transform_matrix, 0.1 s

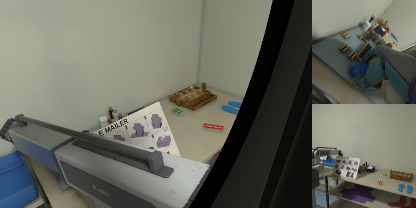R 803 35 69, -1 0 -100, 11 -99 0, 56, tips 15 12 122, 24 83 123, 6 83 123, -9 31 78, -18 32 71. Base. Camera -16 182 675, 65 -61 -46, -69 -72 -2
matrix: 0.994 0.110 -0.010 0.803 0.110 -0.994 0.000 0.035 -0.010 -0.001 -1.000 0.069; gripper: 0.056; thumb: 0.015 0.012 0.122; index: 0.024 0.083 0.123; middle: 0.006 0.083 0.123; ring: -0.009 0.031 0.078; little: -0.018 0.032 0.071
base: 0.000 0.000 0.000

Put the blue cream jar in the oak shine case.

gripper: 0.044; thumb: 0.015 0.019 0.122; index: 0.024 0.076 0.123; middle: 0.006 0.076 0.123
